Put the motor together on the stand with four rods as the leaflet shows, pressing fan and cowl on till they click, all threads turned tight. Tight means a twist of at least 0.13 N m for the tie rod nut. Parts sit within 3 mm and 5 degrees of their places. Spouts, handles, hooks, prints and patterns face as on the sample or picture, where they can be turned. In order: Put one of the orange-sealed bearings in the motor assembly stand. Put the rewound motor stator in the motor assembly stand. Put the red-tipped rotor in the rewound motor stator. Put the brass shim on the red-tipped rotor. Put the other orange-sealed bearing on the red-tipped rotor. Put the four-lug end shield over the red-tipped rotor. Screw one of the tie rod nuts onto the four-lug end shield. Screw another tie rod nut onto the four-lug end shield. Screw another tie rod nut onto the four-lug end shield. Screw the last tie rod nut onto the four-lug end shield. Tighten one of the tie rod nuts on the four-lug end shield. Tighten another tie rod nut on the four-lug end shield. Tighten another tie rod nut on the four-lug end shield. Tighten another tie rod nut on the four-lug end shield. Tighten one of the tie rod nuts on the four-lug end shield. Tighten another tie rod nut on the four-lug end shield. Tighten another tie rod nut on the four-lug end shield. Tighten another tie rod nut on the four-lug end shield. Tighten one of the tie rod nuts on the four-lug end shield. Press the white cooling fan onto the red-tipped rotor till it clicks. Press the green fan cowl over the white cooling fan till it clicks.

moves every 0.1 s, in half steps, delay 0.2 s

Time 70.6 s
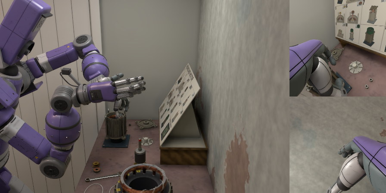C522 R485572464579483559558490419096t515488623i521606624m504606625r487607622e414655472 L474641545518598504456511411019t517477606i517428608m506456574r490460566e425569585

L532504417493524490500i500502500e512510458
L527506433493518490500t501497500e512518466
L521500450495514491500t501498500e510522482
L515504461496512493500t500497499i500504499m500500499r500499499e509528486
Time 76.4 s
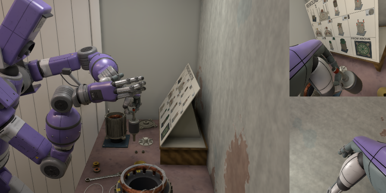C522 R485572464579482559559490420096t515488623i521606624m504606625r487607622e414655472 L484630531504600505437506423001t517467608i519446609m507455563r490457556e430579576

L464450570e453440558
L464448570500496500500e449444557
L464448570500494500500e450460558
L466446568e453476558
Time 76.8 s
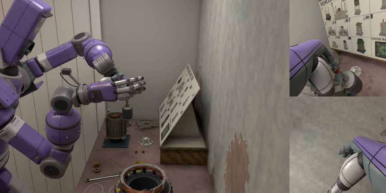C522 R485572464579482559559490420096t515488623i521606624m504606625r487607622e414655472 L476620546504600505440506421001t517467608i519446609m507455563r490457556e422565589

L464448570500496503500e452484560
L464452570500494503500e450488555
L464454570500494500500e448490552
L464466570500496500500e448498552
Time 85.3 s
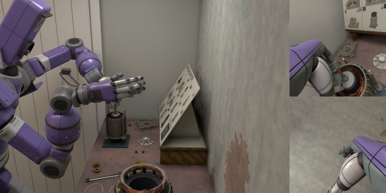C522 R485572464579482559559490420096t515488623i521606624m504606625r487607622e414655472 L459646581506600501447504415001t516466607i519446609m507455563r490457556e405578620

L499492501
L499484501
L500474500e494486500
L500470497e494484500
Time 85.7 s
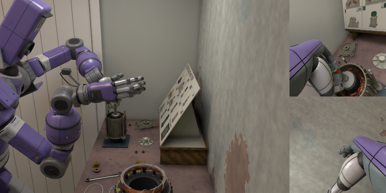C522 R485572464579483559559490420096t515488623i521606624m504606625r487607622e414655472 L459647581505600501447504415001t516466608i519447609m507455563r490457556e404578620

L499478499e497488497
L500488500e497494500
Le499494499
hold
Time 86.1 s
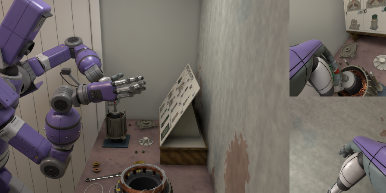C522 R485572464579482559559490419096t515488623i521606624m504606625r487607622e414655472 L459643581505600501447504415001t516466608i519447609m507455563r490457556e404576620

hold
hold
hold
L499502499
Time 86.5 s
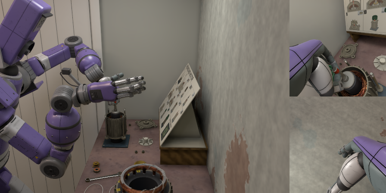C522 R485572464579483559559490420096t515488623i521606624m504606625r487607622e414655472 L459642581505600501447504415001t516466608i519447609m507455563r490457556e404575620

L496510496
L496514496
L499512499
L499510499
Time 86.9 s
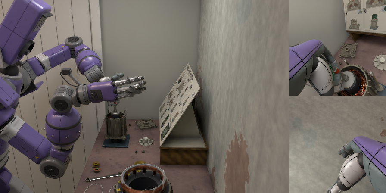C522 R485572464579483559559490420096t515488623i521606624m504606625r487607622e414655472 L459644580505600501447504415001t516466608i519447609m507455563r490457556e404576620

L499508499
L497506500
L499506501500500500500
hold
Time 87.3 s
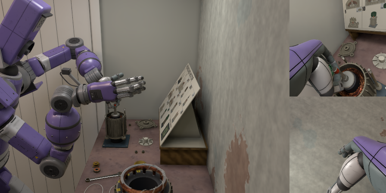C522 R485572464579482559559490420096t515488623i521606624m504606625r487607622e414655472 L458646580506600501447504415001t516466608i519446609m507455563r490457556e405577619

hold
L499498499
L500492500
L500482500
L500474500
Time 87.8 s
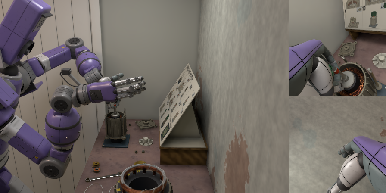C522 R485572464579483559559490420096t515488623i521606624m504606625r487607622e414655472 L458647580506600501447504415001t516466608i519447609m507455563r490457556e405577619

L499472499
L499478499
L500486500
hold
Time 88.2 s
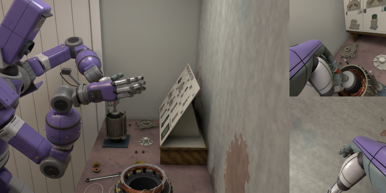C522 R485572464579482559559490420096t515488623i521606624m504606625r487607622e414655472 L458643580506600501447504415001t516466608i519447609m507455563r490457556e404576620

hold
hold
L500504500
L499512501497500500500
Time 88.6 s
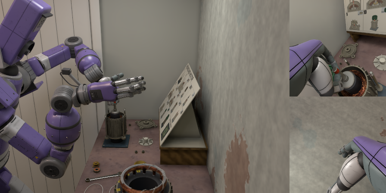C522 R485572464579483559559490420096t515488623i521606624m504606625r487607622e414655472 L458642580506600501447504415001t516466608i519447609m507455563r490457556e404576620

L499516501e499502501
L499514501499500499500
L499510499
L499506499
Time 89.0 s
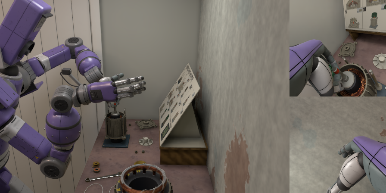C522 R485572464579483559559490420096t515488623i521606624m504606625r487607622e414655472 L458646581506600500447503415001t516466608i519447609m507455563r490457556e404577620

L497506500
L499506501
Li505519485
hold
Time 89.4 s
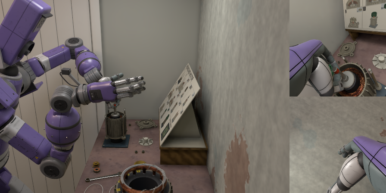C522 R485572464579482559559490420096t515488623i521606624m504606625r487607622e415655472 L458646580507600500447504415001t516466608i519446609m507455563r490457556e404577620

hold
L500498500
L500492500
L500484500i505520484
L500474500
L499472499
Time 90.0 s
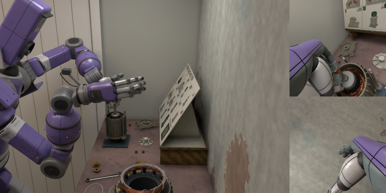C522 R485572464579483559559490420096t515488623i521606624m504606625r487607622e415655472 L458646581506600500447503415001t516466608i519447609m507455563r490457556e404577620

L499478499
L500486500
hold
hold
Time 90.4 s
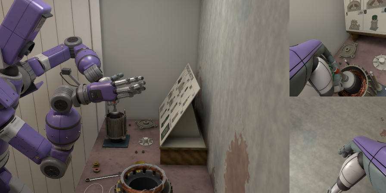C522 R485572464579482559559490420096t515488623i521606624m504606625r487607622e415655472 L458642580506600500447504415001t516466608i519447609m507455563r490457556e403576620

hold
L500504500
L501512499
L503516497
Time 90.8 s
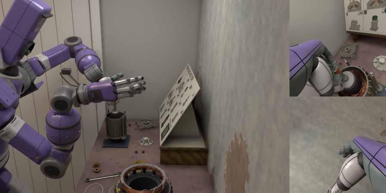C522 R485572464579483559559490420096t515488623i521606624m504606625r487607622e415655472 L458642581506600500447504415001t516466608i519447609m507455563r490457556e403576620

L501514499
L499512499
L499508499
hold
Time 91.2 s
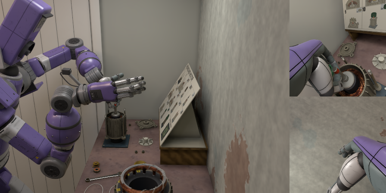C522 R485572464579483559559490420096t515488623i521606624m504606625r487607622e415655472 L459646580506600500447504415001t516466608i519446609m507455563r490457556e404577620

L500506500
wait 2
L499500501
L499492501
L500484500e497486497
L501474499t504482487
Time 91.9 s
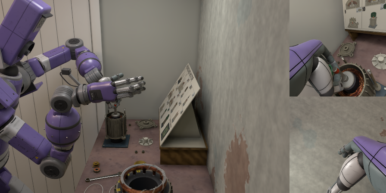C522 R485572464579483559559490420096t515488623i521606624m504606625r487607622e414655472 L459647580507600500447504415001t516466607i519446609m507455563r490457556e404578620

L499472499
L499478499
L500486500
hold
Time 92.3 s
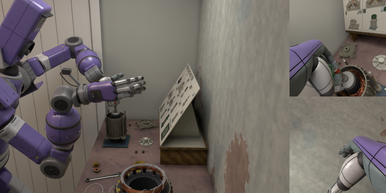C522 R485572464579482559559490420096t515488623i521606624m504606625r487607622e414655472 L459643580506600500447504415001t517466608i519447609m507455563r490457556e404576620

hold
hold
L497504500499500499500
L497512503499500496500
L497516503
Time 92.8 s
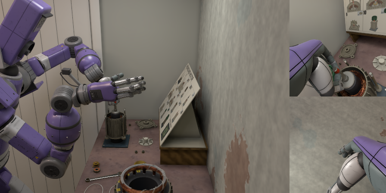C522 R485572464579483559559490420096t515488623i521606624m504606625r487607622e414655472 L459642580506600500447504415001t517466608i519447609m507455563r490457556e403575620

L499512501
L499510499
L499508499
L499510499
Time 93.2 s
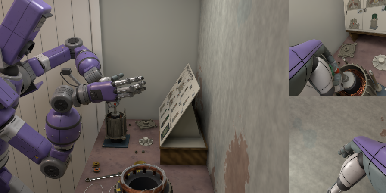C522 R485572464579483559559490420096t515488623i521606624m504606625r487607622e414655472 L459646581508600500447504415001t517466608i519447609m507455563r490457556e403577621

L499514501
Lt502482488i505519485
L499510501499500501500
hold
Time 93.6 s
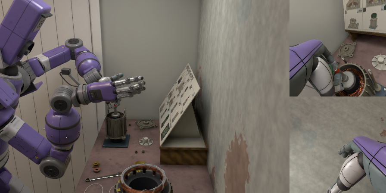C522 R485572464579482559559490420096t515488623i521606624m504606625r487607622e414655472 L459647580509600500447505415001t517466607i519446609m507455563r490457556e404578621

hold
L499504501
L499500501
L499500501500510500500
L500500500500520500500e484500512
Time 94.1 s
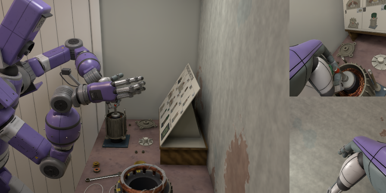C522 R485572464579483559559490420096t515488623i521606624m504606625r487607622e414655472 L459647581509600499447504415001t517466607i519446609m507455563r490457556e403578621

L500500500500526500500
L501500499500530500500i505520484
L501500499500532500500
L503500500500526500500e477498514
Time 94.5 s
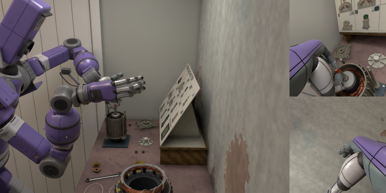C522 R485572464579482559559490420096t515488623i521606624m504606625r487607622e414655472 L459647581508600498435504424001t518466607i519446609m507455563r490457556e401578623

L501500501500506500500
L499500501500482500500
L500500500500470500500
L499502499500464500500
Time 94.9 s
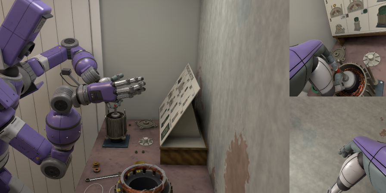C522 R485572464579483559559490419096t515488623i521606624m504606625r487607622e415655471 L459647581508600497427504432001t518466607i519447609m507455563r490457556e397579626

L497502500500460500500
L496502501499460501500
L497502500499466501500
L497502500501476501500
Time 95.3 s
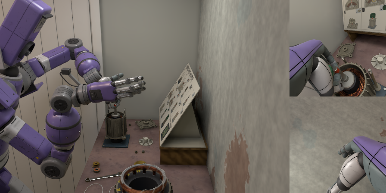C522 R485572464579482559558490419096t515488623i521606624m504606625r487607622e415655471 L459647581509600499449504414000t516466607i519446609m507455563r490457556e403578621

L499502499501496501500
L500502500500514500500e493496504
L501502501500522500500
L501502501500522500500
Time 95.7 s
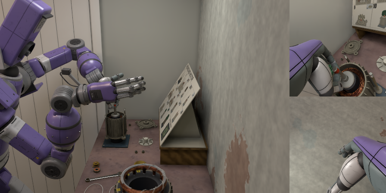C522 R485572464579483559559490420096t515488623i521606624m504606625r487607622e415655471 L458647580508600500458504409000t515466607i519446609m507455563r490457556e407578618

L501502501500514500500
hold
hold
L500502500
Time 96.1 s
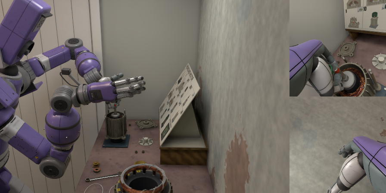C522 R485572464579482559559490420096t515488623i521606624m504606625r487607622e414655472 L458647581508600499447504415000t516466607i519446609m507455563r490457556e404578621

Lt503481486i505521482
L500502500500502500500t503480485i505522481
L500504500500506500500t503479485
L500506500500508500500
L500506500500510500500
L500508500500514500500
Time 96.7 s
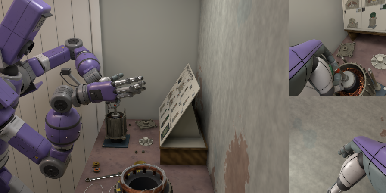C522 R485572464579482559559490420096t515488623i521606624m504606625r487607622e414655472 L459647581508600499445504416000t517466607i519446609m507455563r490457556e403578621

L501510501501516501500
L501512501501518501500
L500514500500518500500
L499516501499514501500
